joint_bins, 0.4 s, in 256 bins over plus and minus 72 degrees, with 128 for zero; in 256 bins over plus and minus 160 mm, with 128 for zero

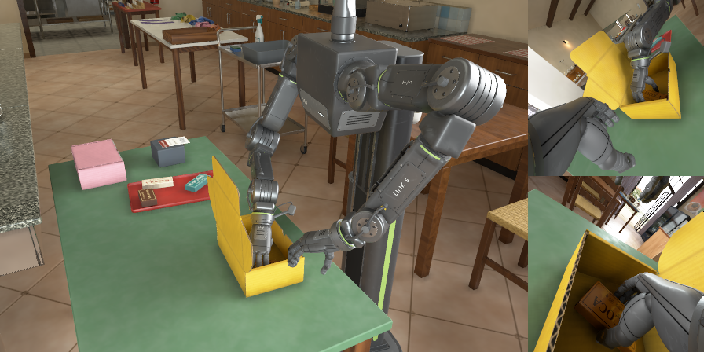R joints 28 1 -78 84 18 -54 15, 329 190 21, 0 0 -100, 42 91 0, 49, tips 13 6 105, 18 67 105, 3 67 105, -10 67 102, -23 64 92. L joints 7 110 -71 125 52 20 8, 276 369 152, 13 -11 -99, -74 64 -17, 52, tips 13 -7 105, 18 -72 105, 3 -72 105, -10 -73 102, -23 -75 92. Torso joints 813. Base. Camera 611 1112 796, -26 -85 -46, -96 29 0

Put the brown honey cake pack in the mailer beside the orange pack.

128 128 128 128 128 128 128 183 128 127 128 128 132 128 128 132 128 128 133 128 128 135 128 128 128 128 128 128 128 128 166 128 128 128 128 128 128 128 128 128 128 128 128 128 128 128 128 128 128 128
